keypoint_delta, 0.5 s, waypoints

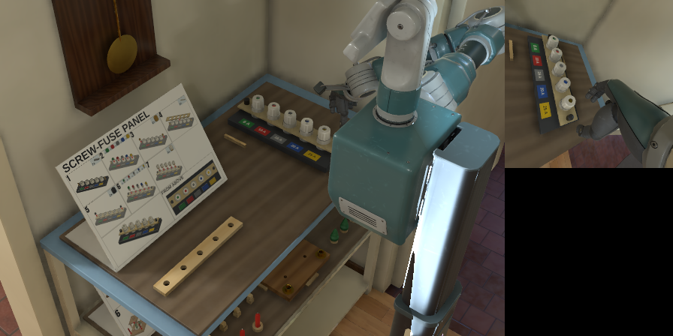R 238 1147 1474, 0 100 1, -15 -1 99, 58, tips 15 10 124, 24 84 125, 6 84 125, -10 41 66, -21 40 59. Base. Camera 1309, 0 67 74, 100 0 0

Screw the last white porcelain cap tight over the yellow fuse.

R514496489475501495524501504t500499500i500500500m500500500r500500499l499500499 B500500500
